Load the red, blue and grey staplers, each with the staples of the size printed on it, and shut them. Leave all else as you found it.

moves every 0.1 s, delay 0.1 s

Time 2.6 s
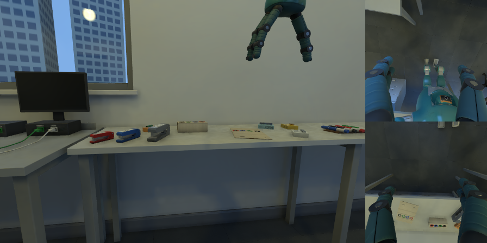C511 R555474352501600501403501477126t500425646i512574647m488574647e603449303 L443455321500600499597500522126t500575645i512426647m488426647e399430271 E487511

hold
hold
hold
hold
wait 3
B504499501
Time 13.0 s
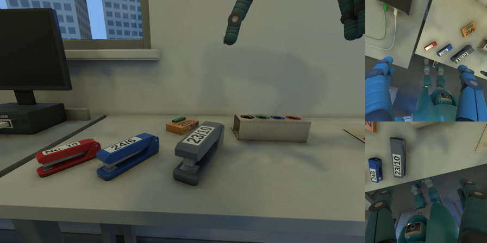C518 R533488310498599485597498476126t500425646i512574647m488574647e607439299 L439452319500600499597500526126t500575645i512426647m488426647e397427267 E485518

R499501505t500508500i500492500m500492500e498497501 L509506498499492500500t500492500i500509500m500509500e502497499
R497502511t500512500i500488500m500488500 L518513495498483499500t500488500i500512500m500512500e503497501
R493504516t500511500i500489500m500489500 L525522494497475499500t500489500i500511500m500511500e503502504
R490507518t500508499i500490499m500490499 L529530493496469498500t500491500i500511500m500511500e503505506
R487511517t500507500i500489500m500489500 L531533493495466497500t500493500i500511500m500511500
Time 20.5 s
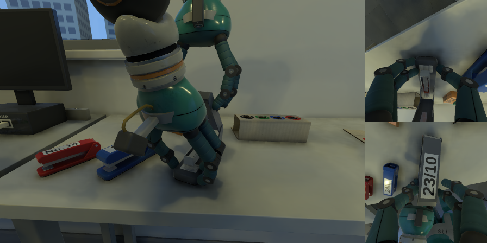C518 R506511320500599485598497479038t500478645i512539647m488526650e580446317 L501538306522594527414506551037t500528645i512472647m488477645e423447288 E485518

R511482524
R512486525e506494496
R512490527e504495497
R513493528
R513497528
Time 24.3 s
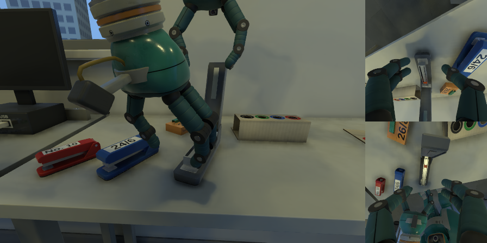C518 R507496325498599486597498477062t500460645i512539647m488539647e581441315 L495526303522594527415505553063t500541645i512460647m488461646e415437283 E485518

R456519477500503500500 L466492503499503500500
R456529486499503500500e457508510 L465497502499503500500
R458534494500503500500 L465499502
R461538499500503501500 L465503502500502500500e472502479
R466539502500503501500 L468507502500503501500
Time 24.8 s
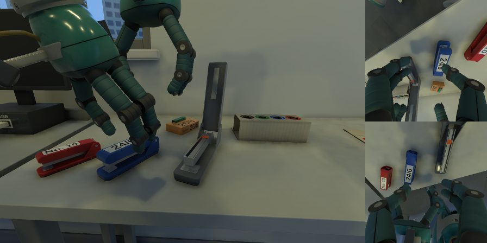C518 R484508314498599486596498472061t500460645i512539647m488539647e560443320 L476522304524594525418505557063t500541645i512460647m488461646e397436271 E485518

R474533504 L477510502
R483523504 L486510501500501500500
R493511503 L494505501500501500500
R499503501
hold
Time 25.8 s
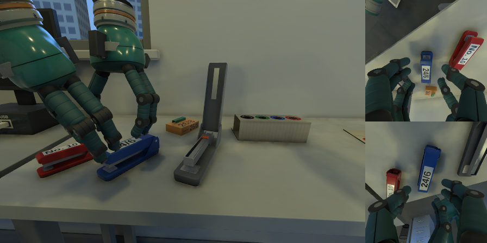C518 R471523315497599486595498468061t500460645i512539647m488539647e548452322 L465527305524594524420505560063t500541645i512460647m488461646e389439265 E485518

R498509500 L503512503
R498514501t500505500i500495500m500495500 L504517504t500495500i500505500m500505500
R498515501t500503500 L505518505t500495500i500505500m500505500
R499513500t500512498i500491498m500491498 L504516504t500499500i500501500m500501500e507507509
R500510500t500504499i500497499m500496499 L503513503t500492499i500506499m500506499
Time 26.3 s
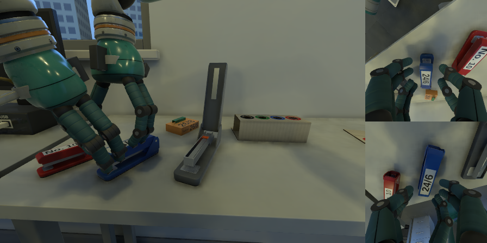C518 R470529315497599485595498468050t500466645i512533647m488533647e546456322 L467534307524594524421505560051t500534646i512466647m488467647e392443270 E485518

R501508500t500498500i500501500m500501500 L502510503t500498500i500503500m500502500
R500507500t500495501i500503501m500503501 L501508502t500493499i500506499m500506499
R500506500 L501505502t500501500i500501500m500500501
R500504500 L501503501i500499500m500499500
hold
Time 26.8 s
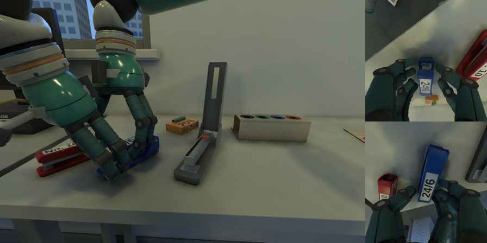C518 R471532315497599486595498468047t500468645i512532647m488532647e546457322 L468538308524594524420505560041t500529645i512471646m488471646e393445272 E485518

L500501500
hold
hold
Lt500496500i500504500m500504500
L500501500t500489500i500511500m500512500
Li500511500
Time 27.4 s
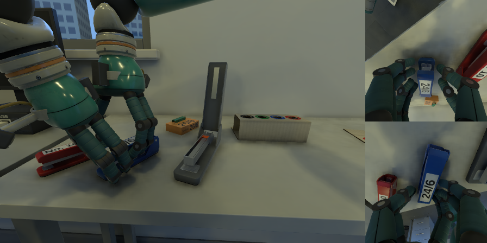C518 R471532315497599486595498468048t500467645i512532647m488532647e546457323 L468539308524594524420505560041t500529645i512471646m488471646e393446272 E485518

Lt500496499i500503499m500503499
Lt500493497i500506498m500503498
Lt500488495i500510497m500506497
Rt500508500i500504500m500491500 Lt500495498i500506498m500502499
Rt500514500m500489501 Lt500495499i500508499m500503500
Rm500489501 Lt500493499i500510498m500505499
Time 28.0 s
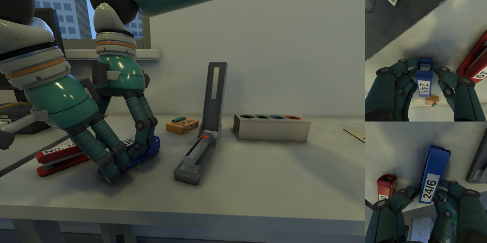C518 R471532315497599486595498468045t500469645i512533647m488530647e546457323 L468539308524594524420505560027t500521644i512475646m488480645e393446272 E485518

Rm500488500 Lt500491498i500511498m500506499
Rm500487499 Lt500489497i500512497m500507498
Rm500486498 Lt500487495i500513496m500508497
Rt500502500m500486497 Lt500486495i500514496m500509497
Rt500503500
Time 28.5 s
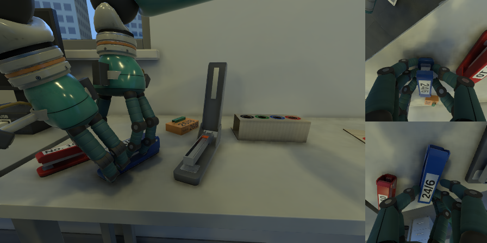C518 R471532315497599486595498468031t500480646i512536647m488520649e546457323 L468539308524594524420505560026t500521645i512477646m488481645e393446272 E485518

Rt500505499 Lt500485495i500515496m500511497
R498501500500500501500t500507499
Rt500508498
hold
R499501500
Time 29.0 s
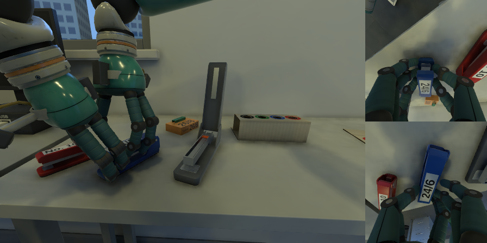C518 R471532315497599486595499469030t500480646i512536647m488520649e546457323 L468538308524594524421505561024t500520644i512477647m488481646e393446272 E485518

hold
R499500500
R499498500 Lt500489496i500512496m500509497
R499496500t500501498 Lt500489496i500515495m500511496
R500494501
R500488502t500503497
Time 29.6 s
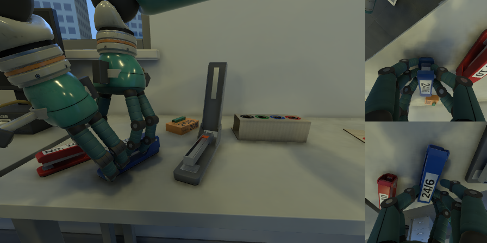C518 R471532315497599485595499469031t500479646i512536647m488519649e546457323 L468538308524594524421505561020t500516643i512478647m488482646e393445272 E485518

R501483503t500507496
R503482505500499500500t500510496
R505481508t500512497
R506482510
R508483511
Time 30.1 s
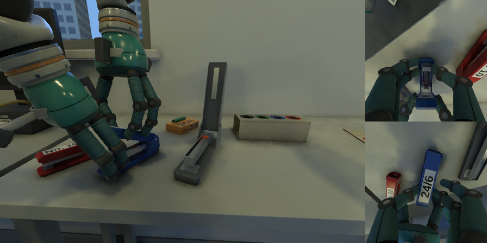C518 R472522318496599486595499469031t500479645i512536647m488518649e549452322 L468538308524594524420505560020t500516643i512478646m488482646e393446272 E485518

R509485513t500503501
R510487515t500504501
R511490516t500506500
R512493517t500510498e508494499
R512496518t500512496
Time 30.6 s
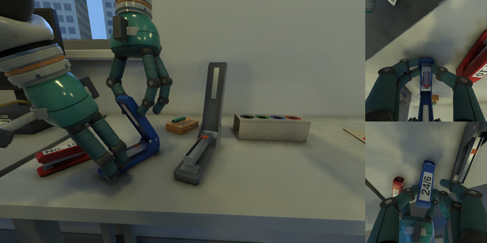C518 R477516325496599486595499469032t500478647i512536647m488517649e553450322 L468538308524594524421505561020t500516643i512478646m488482646e393446272 E485518

R512499518t500514494
R513502518
R512504517
R510505514
R507505511
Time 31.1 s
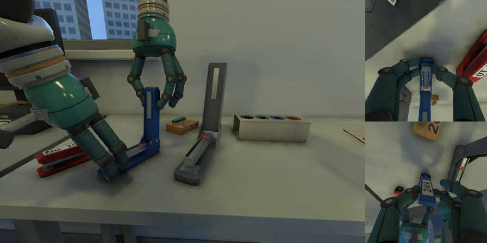C518 R483516334497599485595499469029t500481646i512536647m488520649e558450322 L468538308524594525421504561020t500516643i512478647m488482646e393446272 E485518

R504503506
hold
hold
L500500500500500500500
hold
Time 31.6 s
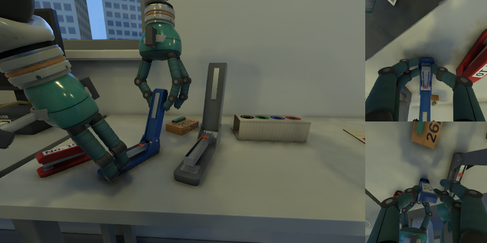C518 R485517337497599486595499469029t500482645i512536647m488520650e559451322 L468538308524594525421504561020t500516643i512478647m488482646e393446272 E485518

hold
hold
R500501500t500499500m500488497 Lt500487495
Rm500495499 Lt500493497i500509497m500506498
Rm500501500 Lt500505500i500498499m500494500
Rt500501500i500502500m500503500 Lt500516502i500489500m500485501
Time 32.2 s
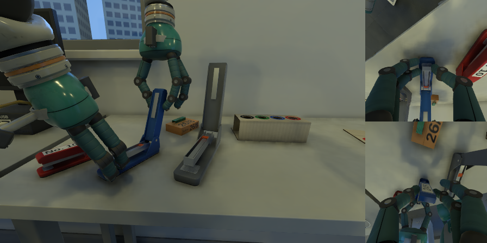C518 R486517337497599486595499469032t500479646i512536647m488519650e559451322 L468538308524594525421504561020t500517644i512479646m488483646e393446272 E485518

Rt500499500i500504500m500504500 Lt500519502i500487500m500483501
Rt500497500i500505500m500504500 Lt500519502i500489501
Rt500487500i500510500m500514498 Lt500508500
Rt500486500i500510500m500514497 Lt500501500i500498500
Ri500505500m500509498
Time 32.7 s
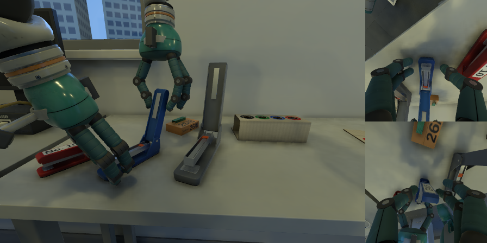C518 R486517337497599486595499469048t500472646i512543647m488530649e559451322 L468538308524594525421504561055t500538645i512466647m488466646e393446272 E485518

Ri500499500m500503499
Ri500495500m500500499
R495495493i500494500 L497494497
R488488483i500493500 L493487493499499499500
R477490473i500493500 L486477493499500499500
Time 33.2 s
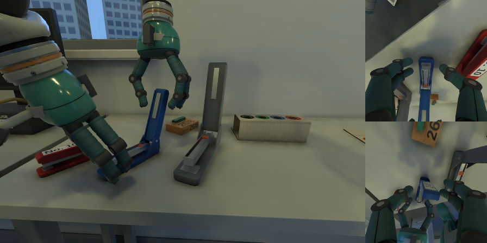C518 R484516335497599486595499469057t500464646i512542647m488535647e558451322 L467536307524594524420504560054t500536645i512465647m488466646e392445271 E485518

R467498468500502500500i500494500 L478470496500503500500
R458507471500503500500 L469474500500504500500e477486468
R451512479500503500500 L462483502500504500500e476492466
R449517486500503501500 L457494503500504500500e476500467
R449519488501503501500 L456501503499504500500
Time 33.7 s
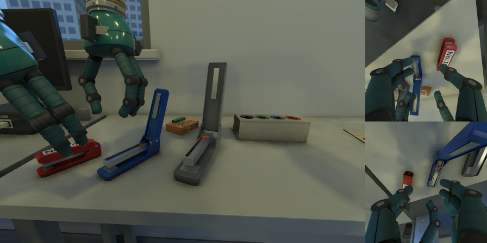C518 R463517321496599486594499466054t500464646i512535647m488535647e542451321 L452524306526594523424505564054t500536645i512465647m488466646e381438257 E485518

R457518491 L465508502499503500500
R467515493500502500500 L476512502500503501500
R482509497 L487509502
R494504499
L500500500500500500500
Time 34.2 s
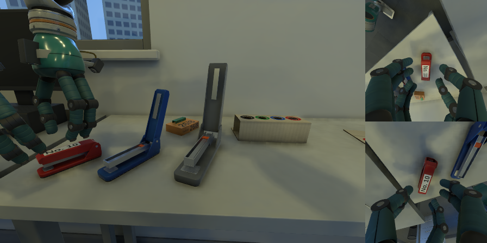C518 R446525317496599486593499462054t500464646i512535647m488535647e523457316 L438529307527594521427506568054t500536645i512465647m488466646e374442247 E485518

hold
hold
hold
hold
R499504500500499501500t500501500i500499500m500499500 L502505501t500495500i500505500m500505500
R498508500t500508498i500494499m500494499 L504510502
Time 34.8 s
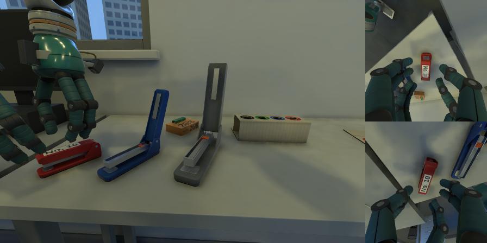C518 R445525317495599486593499463054t500464646i512535647m488535647e522457316 L438529307527594521427506568053t500536645i512465647m488466646e374443247 E485518

R499512499t500504500i500497500m500497500 L505514503t500495500i500505500
R499513500t500508498i500494499m500494499 L505514504
R499512500t500517496i500487498m500487498 L504513504t500488497i500509498m500509498
R500510500t500498500i500499500m500499500 L503511503t500496499i500503499m500503499
R501508500t500493502i500503501m500503501 L502508502t500490498i500508499m500508499
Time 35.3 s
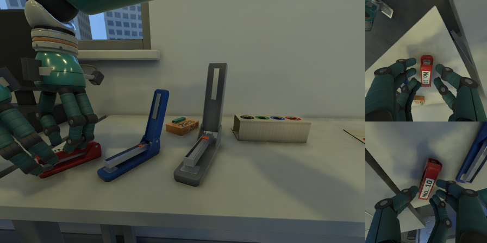C518 R445532316495599486593500463029t500479643i512525645m488525645e522461316 L441536309527594521427506568034t500525644i512474646m488474645e376445252 E485518

R500506500i500506501 L502506502t500505501i500497501m500497501
R500504500 L501505502
R500503500i500501500 L500504501t500506502e502500503
Le501498501
hold
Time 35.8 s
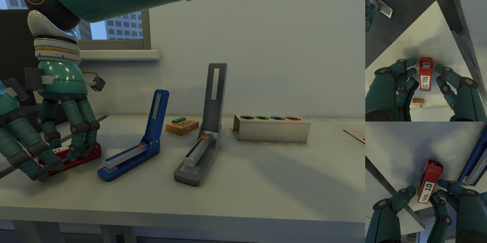C518 R445534316495599486593500463044t500469646i512531646m488530646e522463316 L441539310527594521427506568039t500529645i512473646m488473646e377447254 E485518

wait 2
Lt500495499i500504500m500503500
L500501500t500488499i500512500m500511500
Lt500489500m500511500
Lt500496499i500503499m500502499
Lt500497498i500502498m500501499
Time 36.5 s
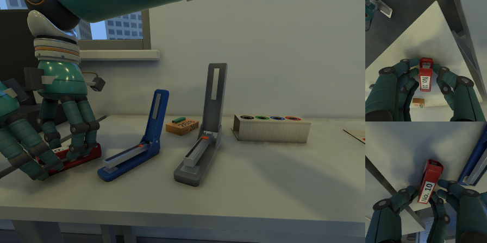C518 R445534316495599486593500463044t500469646i512531646m488530646e522462316 L441539310527594521427505568024t500520645i512480647m488480646e377447254 E485518

Lt500493498i500506498m500503499
Rt500510500i500504500m500491500 Lt500494499
Rt500515500m500491502
Rm500491502 Lt500495499m500503500
Rm500489501 Li500506499m500503500
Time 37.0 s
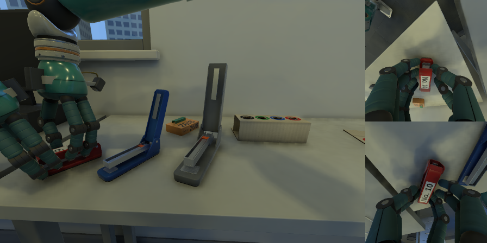C518 R445534317495599486593500463032t500480646i512534646m488523648e522462316 L441539310527594521427505568019t500517645i512481646m488482646e377447254 E485518

Rt500503500m500487499 Lt500494498m500504499
Rt500504499m500487498 Lt500493498i500507498m500505498
Rt500506499m500484496 Lt500492497i500508497m500506498
Rt500508498
Rt500510497 Lt500491497i500509497m500507498
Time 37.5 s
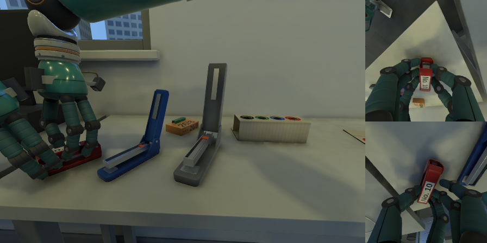C518 R445534316495599486593500463026t500482646i512534646m488516649e522462316 L441539310527594521427505568017t500516644i512481646m488483646e377447254 E485518

Rt500511496
Rt500512495 Lt500490496i500510497m500508497
Rt500512494
Lt500489496i500512497m500510497
hold
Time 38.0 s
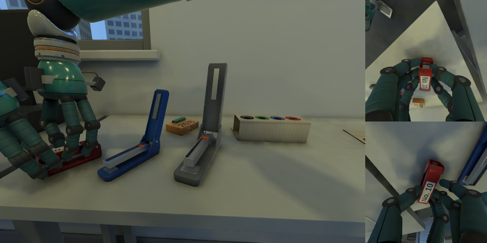C518 R445534317495599486593500463025t500484645i512534646m488517650e522462316 L441539310527594521427505568015t500514644i512482646m488483646e377447254 E485518

R500499500 Lt500488495i500513495m500511496
R500498501
R500496501
R500493501 Lt500489496i500510497m500510497
R501491502 Lm500507498
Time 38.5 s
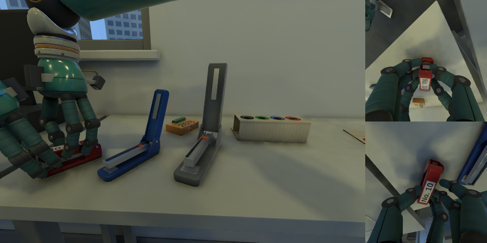C518 R445533317495599486593500463025t500484645i512534646m488517650e522462316 L441539310527594521427506568012t500514644i512484645m488487645e377446254 E485518

R502489503 Lm500503499
R503487504 Lt500491496
R505486506 Lt500492497i500509498m500502500
R506486508 Lt500493498i500508498m500501500
R507487509 Lt500494498i500507498
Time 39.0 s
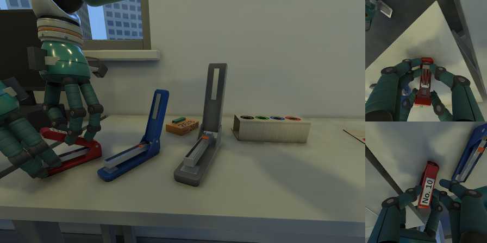C518 R447527319495599486593500463024t500485645i512534646m488518650e524459317 L441539310527594521427506568012t500514644i512483646m488487645e377446254 E485518

R509490510 Lt500495498i500506498m500500499
R509492511 Lt500496499i500505499m500499500
R510494512 Lt500497499
R511496512 Lt500498499i500504499
R511498513 Lt500499499
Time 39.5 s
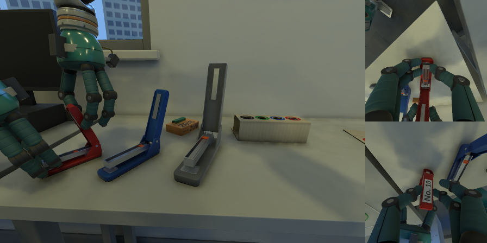C518 R452522324495599486593500463024t500485645i512534646m488518650e528456318 L441538310527594521427506568013t500514644i512483646m488486645e377446254 E485518

R511500513
R509502510
R507503508
L500502500
Li500503499
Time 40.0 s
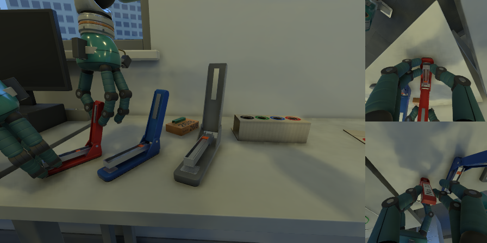C518 R456523330495599486593500463024t500485645i512534646m488518650e532457319 L441539310527594521427506568014t500515644i512483646m488486645e377446254 E485518

hold
hold
L500500500t500498500i500504499
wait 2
Lt500497499
L500500500m500501500
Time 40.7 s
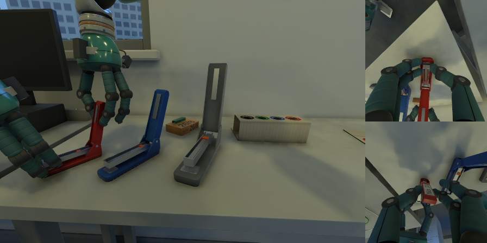C518 R456523330495599486593500463024t500485645i512534646m488518650e532457319 L441538310527594521427506568014t500515644i512483646m488486645e377446254 E485518

hold
hold
hold
Rt500499501m500489497 Li500502500
Rt500500501m500497499 Lt500499500i500501500
Rt500500499i500501500m500501500 Lt500501500i500499500m500499500
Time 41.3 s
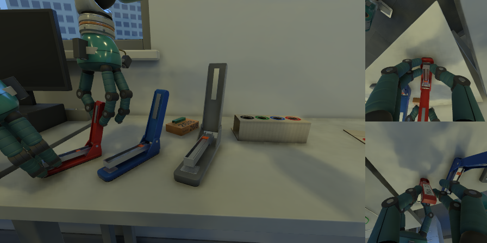C518 R456523330495599486593500463026t500483645i512534646m488517650e532457319 L441538310527594521427506568013t500515644i512483646m488486645e377446254 E485518

Rt500500499i500503500m500503500 Lt500502500i500498500m500497500
Rt500498499i500504500m500504500 Lt500504500i500496500m500496500
Rt500495500i500505500m500505499 Lt500506500i500495500m500495500
Rt500484500i500512500m500516497 Lt500516501i500487501m500486501
Ri500509500 Lt500517500m500486501
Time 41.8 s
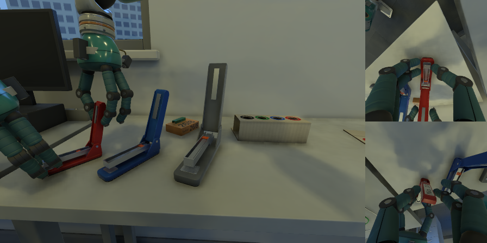C518 R456523330495599486593500463035t500479645i512539646m488523650e532457319 L441538310527594521427506568023t500520645i512479646m488481645e377446254 E485518

Rt500490500i500504500m500510497 Lt500511500
Ri500498500m500503498 Lt500503500
R499499498i500495500m500500499
R493491490i500494500m500499500 L498498498
R492480483500501500500t500499500i500493500 L497495497
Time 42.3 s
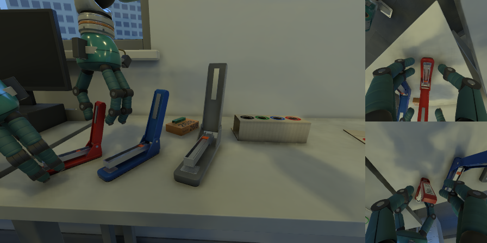C518 R455521328495599486593500463054t500466645i512542646m488534646e531456319 L441538309527594521427506568047t500533645i512469647m488469646e376446253 E485518

R511468485i500493500 L495491495501501500500
R535460491501502499500i500494500 L493488493
R550462494 L492488493499501501500
R556469494500502500500 L490490493498502502500
R559475494500502499500 L488491493498503502500
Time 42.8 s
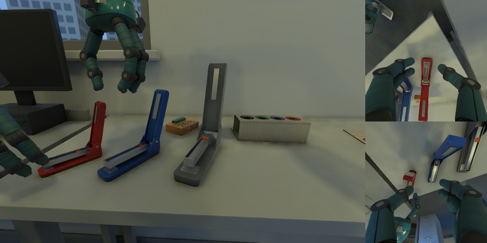C518 R470504323495599488592500461051t500466645i512534647m488534647e545446320 L438533306526594521428505569047t500533645i512469647m488469646e374444249 E485518

R561479493501502499500 L488491494498503502500
R562483492501502499500e560487488 L488491494498503502500
R563486492500502499500e561490483 L488491494498503503500
R563488493500502499500e560495479 L488490494499503503500
R563490493500502499500e557498475 L489490494499503503500
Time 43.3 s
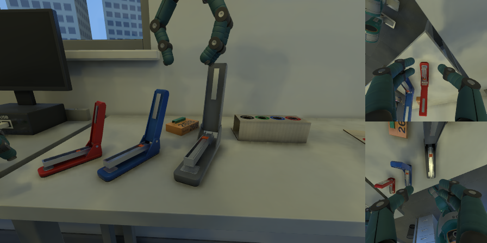C518 R507494319495599491590501457051t500466645i512534647m488534647e584439313 L430527302523596516432504574047t500533645i512469647m488469646e371442241 E485518

R563492492500502499500e555500470 L489490494498503502500
R563494492500502499500e554503465 L489490494498503502500
R564496493e551505460 L488490494498503503500
R563497493500501499500e548507456 L489490494498503503500
R563498492501502499500e542507452 L489490494498503502500
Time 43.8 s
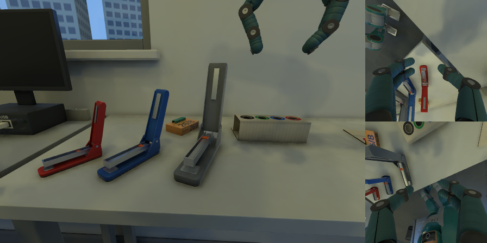C518 R538491316495600492589501454051t500466645i512534647m488534647e609440297 L425522299520597512436503577047t500533645i512469647m488469646e370441237 E485518

R563499492501502499500 L488489494499503502500
R562500492500502499500 L488490494499503503500
R562501493500502499500 L489490494498503503500
R562503493501502499500 L489490495498503503500
R563504493501502499500e516510449 L489490495499503503500
